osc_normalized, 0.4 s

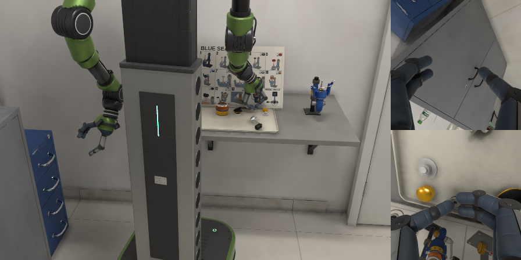R 444 -250 780, 5 -9 -99, -47 87 -10, 3, tips 0 -11 130, 12 9 131, -12 9 131. L -82 341 784, -23 66 -72, -54 -70 -47, 72, tips 0 45 145, 12 -44 146, -12 -44 146. Base. Camera -1352 -450 1567, 86 23 -45, 26 -97 0

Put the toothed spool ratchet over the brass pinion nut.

[-0.002, -0.004, 0.007, 0.000, 0.000, 0.000, 1.00, 0.000, 0.000, 0.000, 0.000, 0.000, 0.000, 0.000, 0.000, 0.000, 0.000, 0.000, 0.000, 0.000, 0.000, 0.000, -0.15, 0.000, 0.000, 0.000, 0.000, 0.000, 0.000, 0.000, 0.000, 0.000, 0.000, 0.000, 0.000]
